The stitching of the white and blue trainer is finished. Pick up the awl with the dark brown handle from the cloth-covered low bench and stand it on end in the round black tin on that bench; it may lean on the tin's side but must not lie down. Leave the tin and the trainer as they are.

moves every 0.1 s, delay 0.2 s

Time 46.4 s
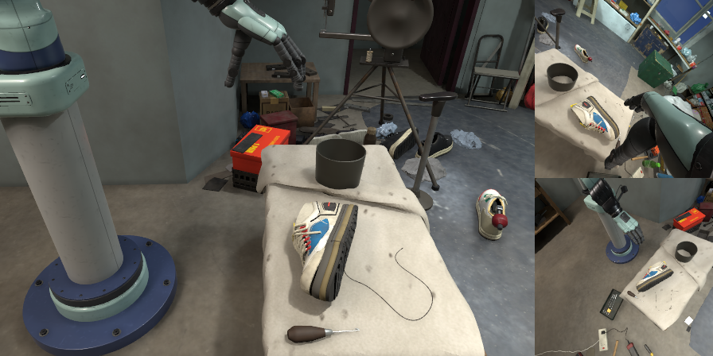C534 R499560417500600500600500503096t515488623i521606624m504606625r487607622l472604602e401445424

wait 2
Ri501500500r500489501l500498501
Ri502500500m501500500r500458494l502476507
Rm502500500r502437467l506446496
Rm502500500r503452448l507440467
Ri501500500l505464455
Rr501497481l501491466
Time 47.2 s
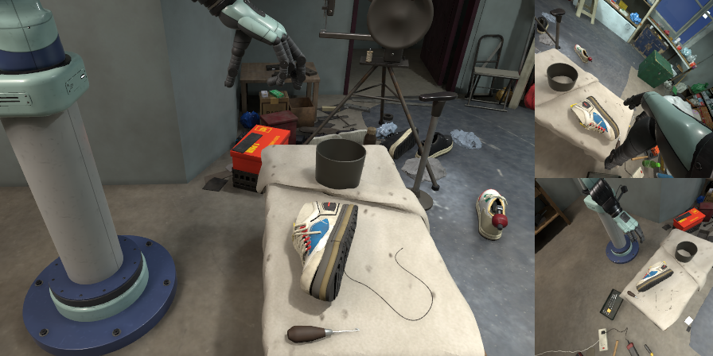C534 R499560417500600500600500503096t515488623i523605624m505606625r489548600l476560604e401445424

Rr500500496l500501485
Rt500501500i500499500m500499500r500500495
R501504497t500512501i500485501m500488500r500501496
R502510493500502500500i500485501
R503517488501505500500t500514501i500488500m500488500
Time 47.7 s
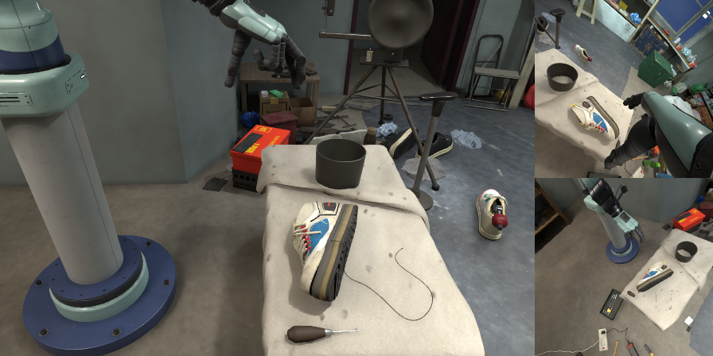C534 R499560417500600500600500503096t515489623i524604625m506605625r490540568l479539560e401445424

R504522484501509499500t500512500i500490500m500488500
R504527479502514498500t500506500i500495500m500489500
R505530475502517498500t500506500i500495500m500495500
R505532472502520498500t500502500i500499500
R506533470502521498500t500509500i500496500m500497500r500500499l500501498
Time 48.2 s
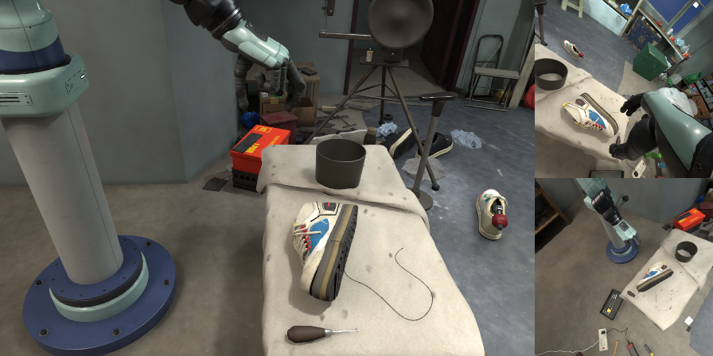C534 R500569410501600502600499490062t515507624i524584625m506584625r490540566l479538560e405449421

R506533469502522498500t500499500i500499500m500499500r499500500l500501500
R506533468502522498500t500507500i500496500m500495500r500500499l500500499
R506532469502521498500t500498500i500501500m500499500r500500501l500500501
R506532469502521497500t500499500
R506532469502521497500m500502500
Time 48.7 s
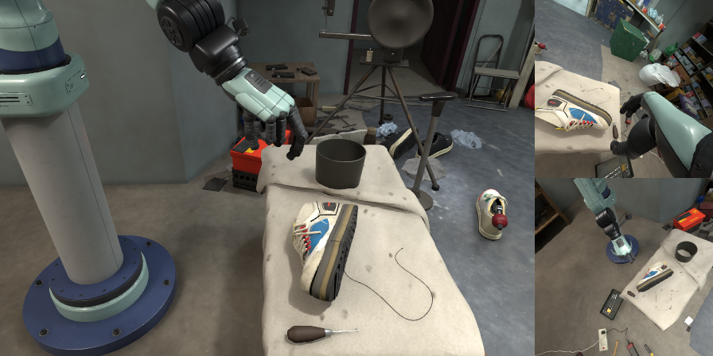C534 R503584396505600505591497458052t515514625i524580625m506581625r490540566l478539559e417457421

R506532469501522498500
R506533469501522498500
R507534471502521498500
R506535471502521498500
R506536473502521498500
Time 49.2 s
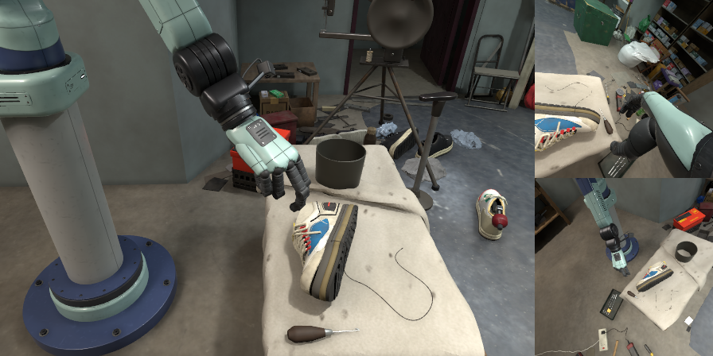C534 R506598382511599506572496430056t515512625i524582625m506582625r490540567l478539560e431468423

R506537474502522498500
R506538476502522498500
R506539479502522498500
R506540482501521498500
R506539485501520498500
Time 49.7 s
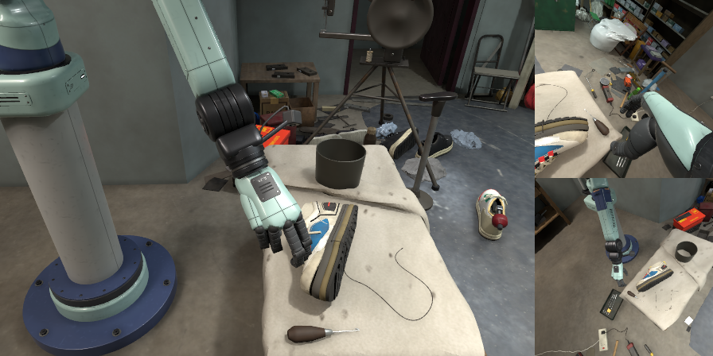C534 R509615370516599506545498411056t515512625i524582625m506583625r490540567l478539560e447487432

R507536489501518498500
R506533492501515498500
R506532494501512499500
R504530496500508499500
R504527498
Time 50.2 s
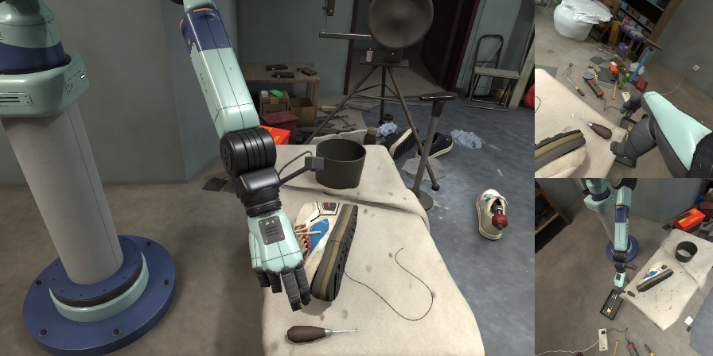C534 R512632364520598504518500402056t515512625i524582625m506583625r490540567l478539560e460519454

R502521499
R502515500
R501509500500500500500
hold
hold
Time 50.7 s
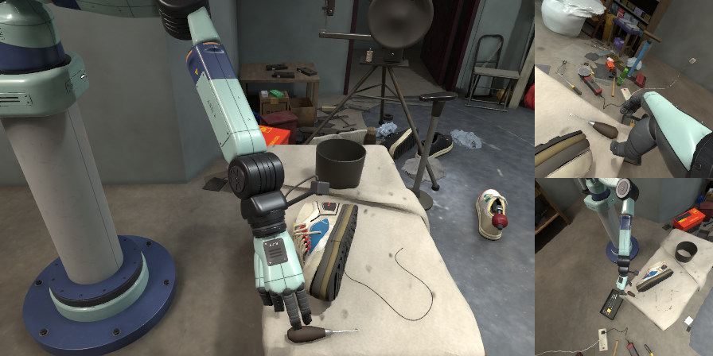C534 R514642363521598502513500401056t515512625i524582625m506583625r490540567l478539560e459536457

hold
R500507499
R500514497t500505500i500495500m500495500
R501522496
R502525496t500505500i500495500m500495500
R503528497i500499500m500498500r500500499l501500499
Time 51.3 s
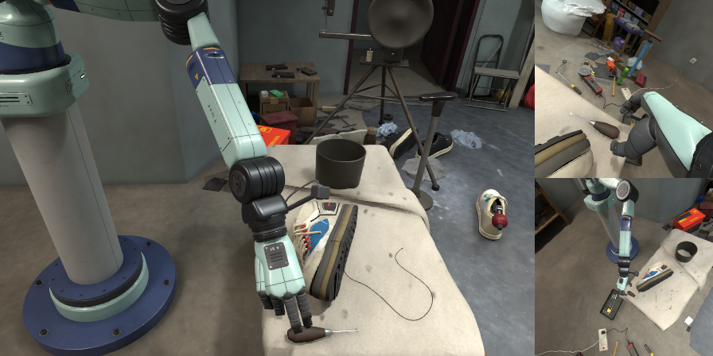C534 R514644363521598503513500401054t515513625i524581625m506581625r490540567l478539560e459539456

R503528498t500508499i500496500m500496499r500500498l501500498
R503525499t500503500i500498500m500498500r500500499l501500500
R502521500t500507499i500495499m500495499r500500498l500500499
R502516500t500503500i500495500m500496500r500500501l500500501
R502511500t500503500m500496500
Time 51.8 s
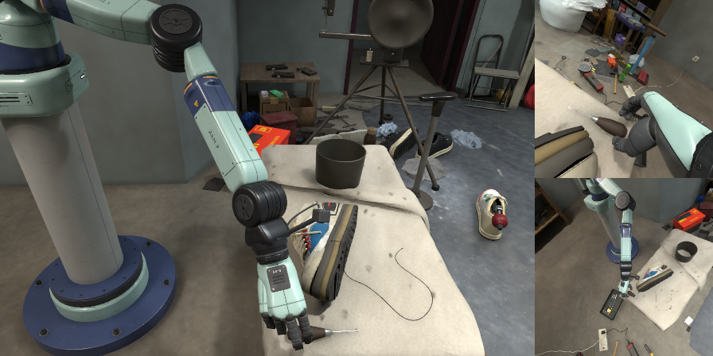C534 R515656361520598503513500401038t515521624i524575625m506575625r490540565l479539559e454552453

R501506500t500502500i500496500m500496500
Rt500503500i500495500m500496500
Rt500503500i500495500m500496500
Rt500503500i500495500m500496500
Rt500499500i500499500m501500500
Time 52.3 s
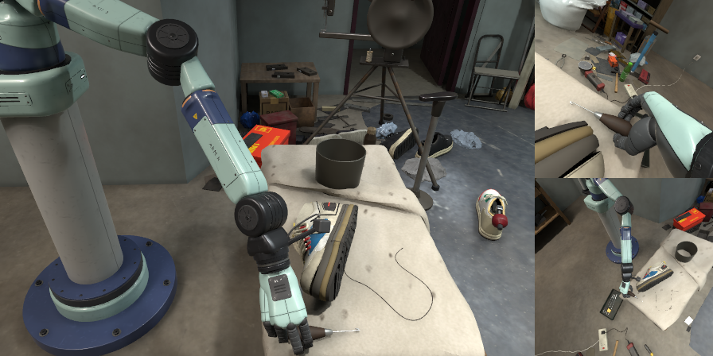C534 R516661362521598503513500401027t515525624i524568625m506568625r490540566l479539560e452558451

Rt500507499i499496499m500497499r500500499l500500499
Rt501514497i499493498m500494498r500500497l500500497
Rt501519495i499491497m499492497l501500497
Ri499491497r500500497
R500499500m500492497r500500497l501501498
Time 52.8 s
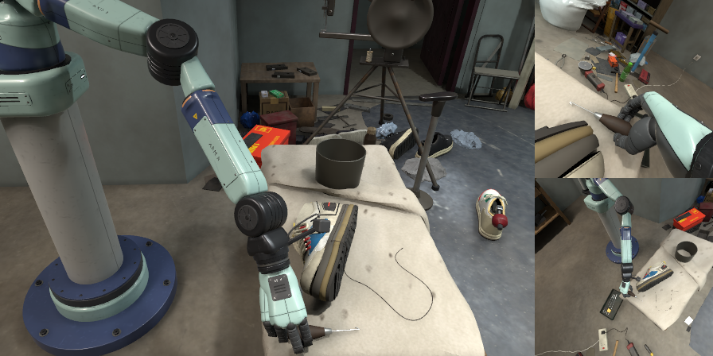C534 R516661362521598502513500401024t515527624i523565625m506566625r490540565l479539558e452558451

R500494499t502517495l500500498e502497503
R500487499i499491498r500500497l500500498
R501478500l500500498
R501471502r500501497l500501498
R502465504
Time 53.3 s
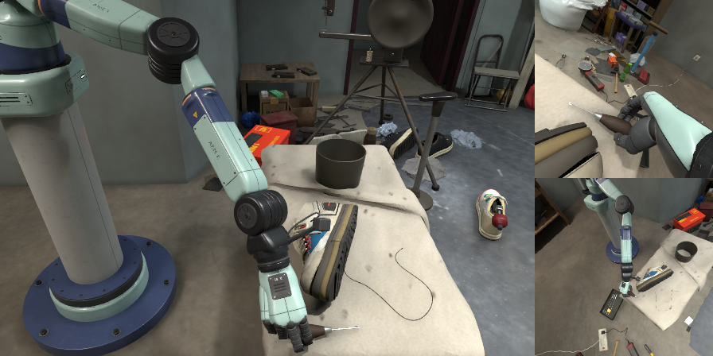C534 R516659361521598502513500401023t515527624i524565625m507566625r490540561l479540555e453556452

R501462505r500501498l500501498
R501464506
R501469506
R501477504r499501499l500501499
R502484504
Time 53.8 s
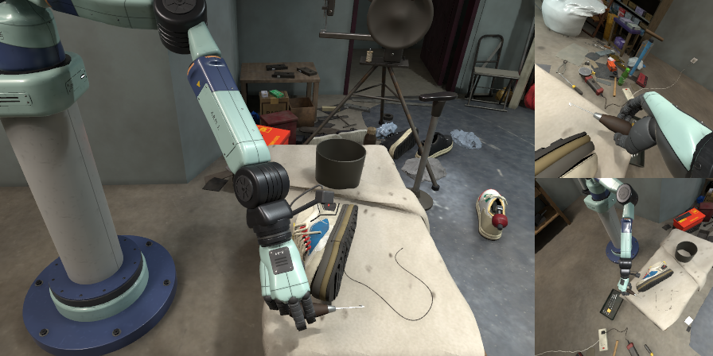C534 R516644363521598502513500401023t515527624i524565626m507566625r490541557l478541552e458541457

R501491502
hold
hold
hold
R501493502500499500500e501496505
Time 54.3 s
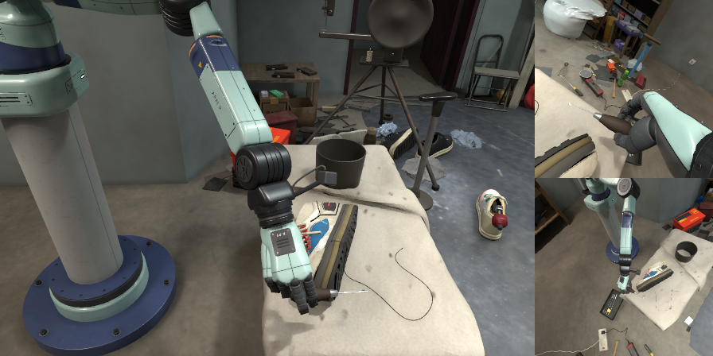C534 R517637364521598503513500401023t515527624i524565626m507566625r490542556l478542551e460534459

R502485506499498501500e502489510
R504474511496496502500
R506468516494493504500
R508462521491489506500
R509460525489486507500
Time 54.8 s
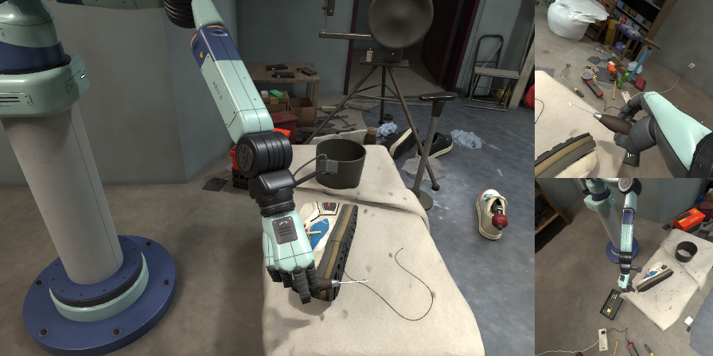C534 R517631367519598500516497401023t515527624i524565626m507566625r490542556l478542551e461531462

R510461530487485508500
R511462533487484508500
R513465536487484509500
R513466537487484509500
R513470540487484509500
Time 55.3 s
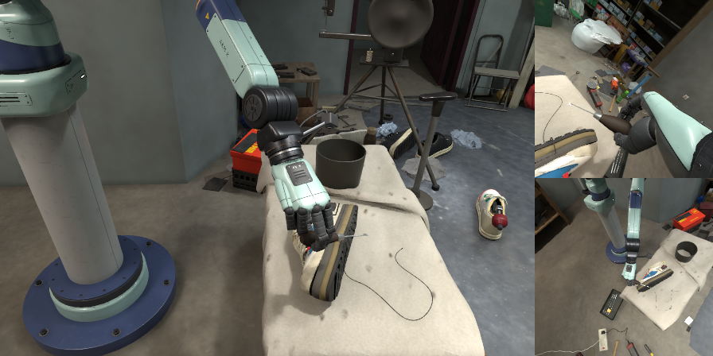C534 R521614379510599486538483409023t515527624i524565626m507566625r490542556l478542551e461519478

R514472542487484508500
R514475543486484508500
R515478545487485508500
R515480546487485508500
R516483547487484508500
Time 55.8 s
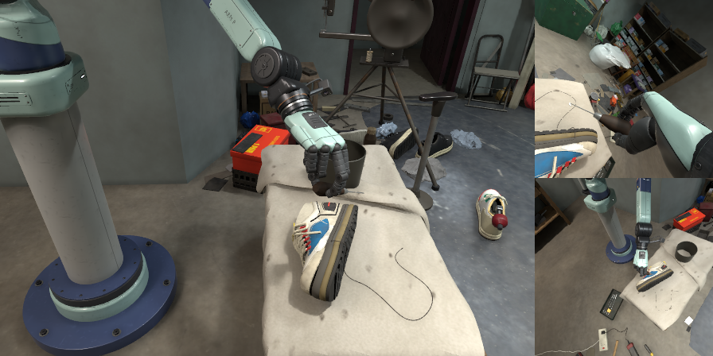C534 R527600397503594467562472427023t515527624i524565626m507566625r490542556l478542551e457515499

R515485548486484508500
R515487548486484508500
R515490549487484508500
R515493548487484509500e479518532
R516495549487484509500e479520530
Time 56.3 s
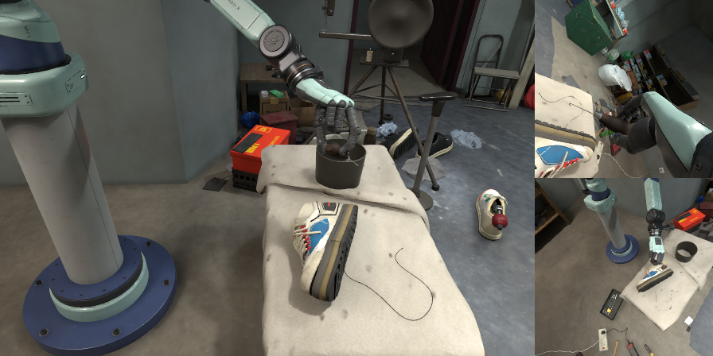C534 R534592418502585448581468451023t515527624i524565626m507566625r490542556l478542551e448519518

R516497550487484508500e479521527
R516499550487484508500e480518524
R515501550487484508500e480518521
R515504549487484508500e482519518
R515506549487484508500e483519515
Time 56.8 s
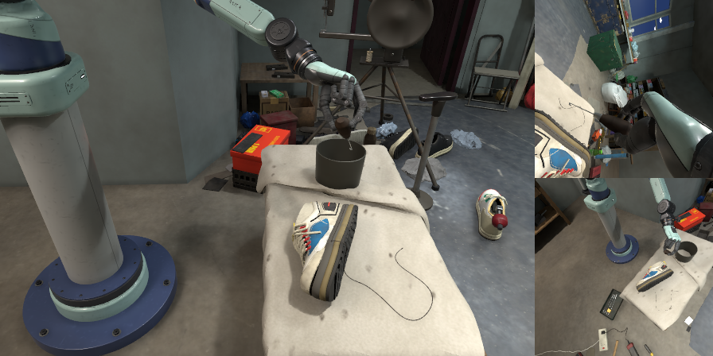C534 R541590439507574433594473480023t515527624i524565626m507566625r490542556l478542551e439527531

R515509548487484508500e484519513
R514511547487485508500e486518510
R513514543488486507500
R512514539489487506500
R510514534491488506500
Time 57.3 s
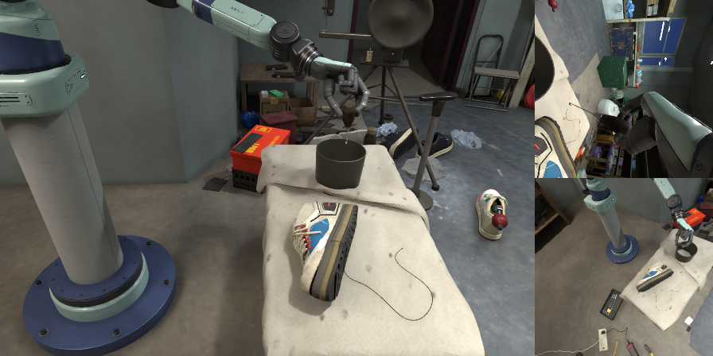C534 R548593461516560421598484508023t515527624i524565626m507566625r490542556l478542551e431536538

R509514530492490505500
R508514526495493504500
R507513521497495502500
R505509515
R503507510499499500500
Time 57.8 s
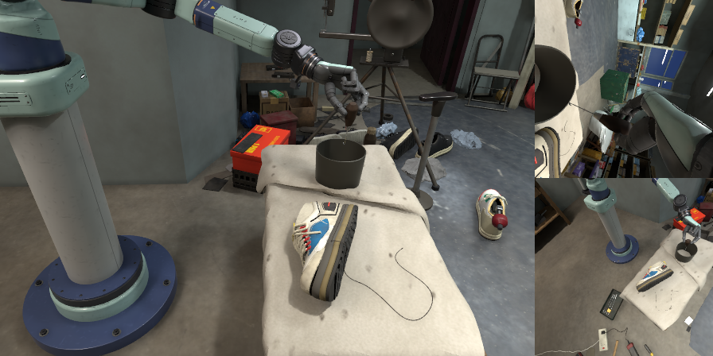C534 R553599475524551417597494525023t515527624i524565626m507566625r490542556l478542551e428543539

R502504506
hold
hold
hold
R500508501
R500517501
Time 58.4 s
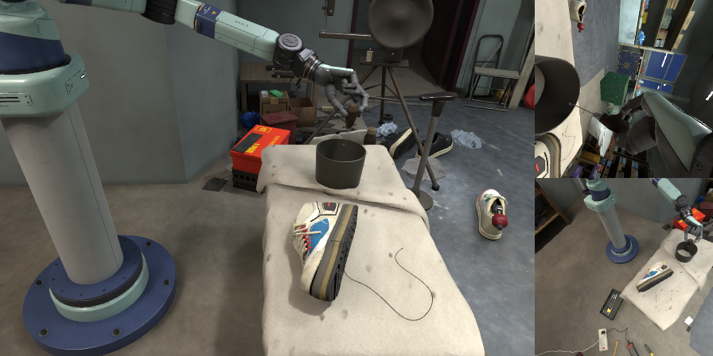C534 R554602479525550417596495526023t515527624i524565626m507566625r490542556l478542551e427547538

R500529501
R500535500
R501540500
R500541500
R500540499
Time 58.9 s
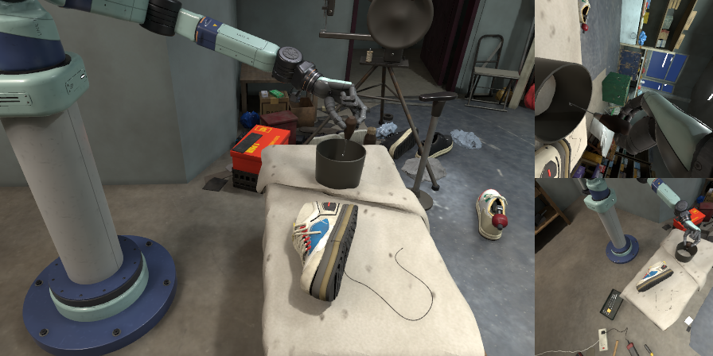C534 R554612479525550417596495526023t515527624i524565626m507566625r490542556l478542551e426554536

R500537501e503519484
R500532500e507508487
R500527500e509501490
R500522500e508500491
R500518500e507500492
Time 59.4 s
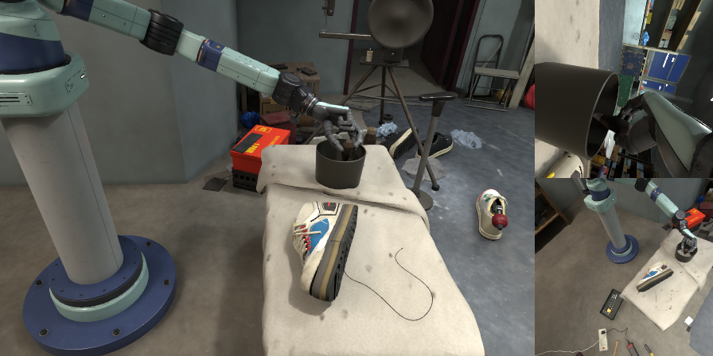C534 R554629479525550417596495526023t515527624i524565626m507566625r490542556l478542551e427565528

R500513501e505500494
R500509500e504500496
hold
hold
hold
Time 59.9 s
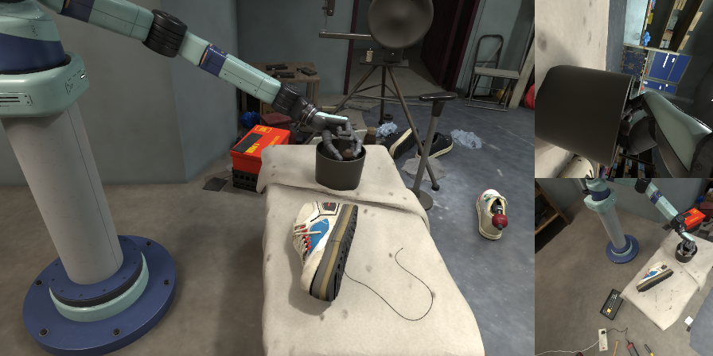C534 R554635479525550417596495526023t513527624i524564625m507566625r490542556l478542551e430565525

hold
R500501500t503512497i499494498m499494498r500501500
Rt501504500i500498500m500498500r500501500
Rt500499500i500501500m500501500r500499500
Rt500497500i500504500m500503500r500499500
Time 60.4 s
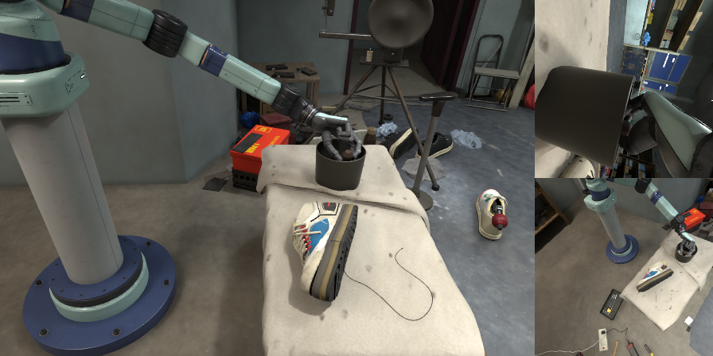C534 R554635479525550417596495526023t513527624i524564625m506566625r490542556l478542551e430565524

Rt500495500i500507500m500505500
Rt501495500i500507500m500505500r500498503l500499501
Rt502498500i500504500m500503500r500499506l501498505
Rl500498504
R500498501r500500503l501499506
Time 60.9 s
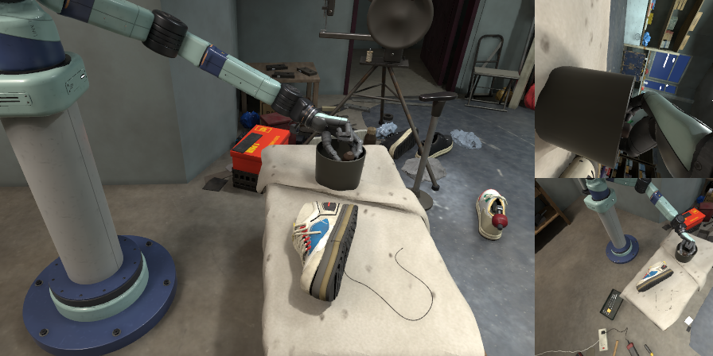C534 R554636479525550417596495526036t513521624i524572626m507572625r490540558l478541552e430565524

R499493503r500500502
R497485507r500500502l501500503
R496474511r500500502
R496463514t500493500i500507500m500507500r500500502
R496452515t500483500i500517500m500517500r500500502l500500501
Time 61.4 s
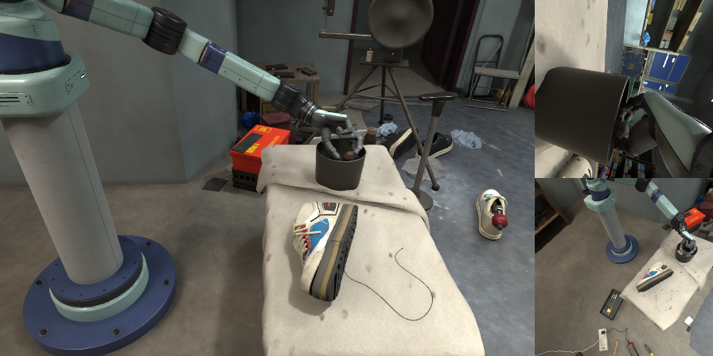C534 R554632480526550417596495526036t515521624i524573626m506573625r490540564l479540559e430564526

R496445515m500515500
R496445514
R497450511
R498461508
R498472504
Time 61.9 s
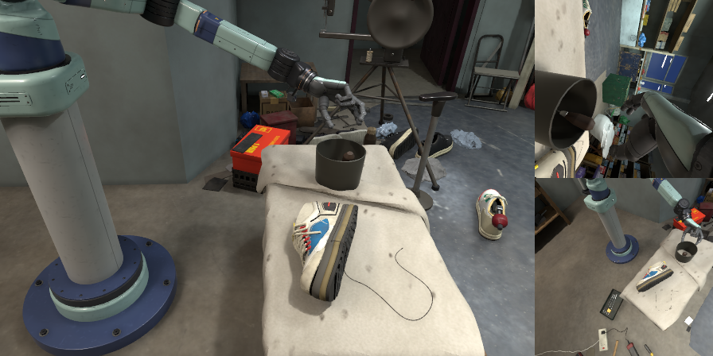C534 R552610487526550417596494527069t515505624i524589626m507589625r490540566l479539560e427548538

R499485502
hold
R501499500499500500500
R500500500
hold
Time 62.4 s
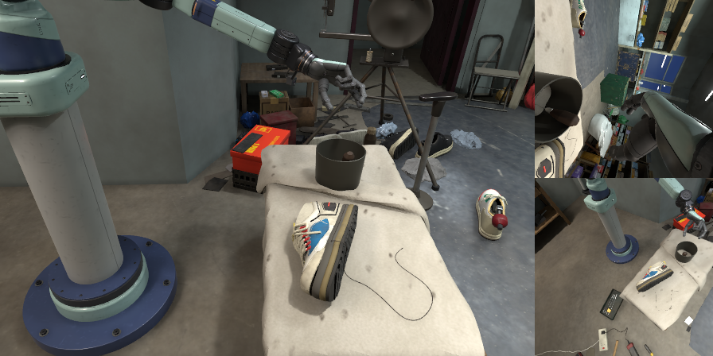C534 R551601488525550417596495526070t515504624i524589626m507589625r490540566l479539560e425538542

hold
hold
hold
hold
hold
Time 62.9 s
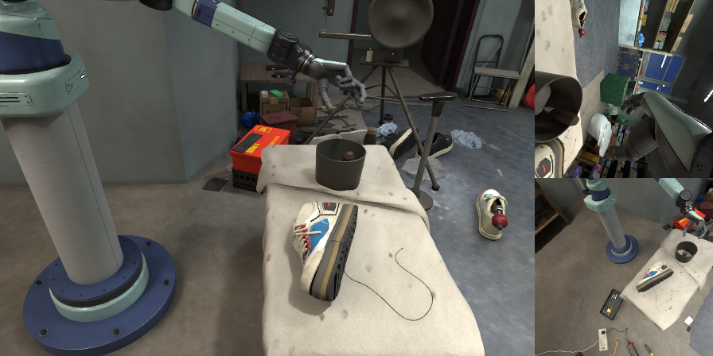C534 R551601488526549417596495527070t515504624i524589626m507589625r490540566l479539560e425538542

hold
hold
hold
hold
hold
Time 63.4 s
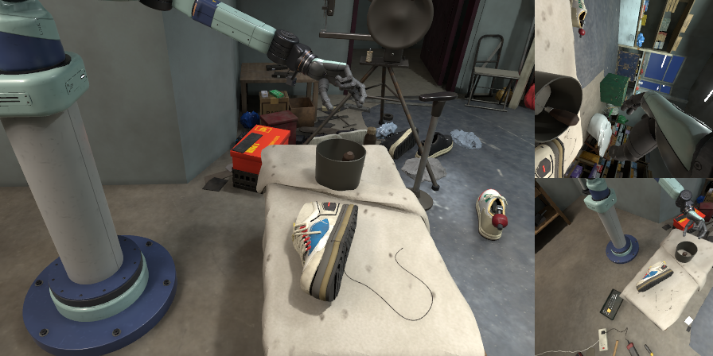C534 R551601488526549417596495527070t515504624i524589626m507589625r490540566l479539560e425538542

done
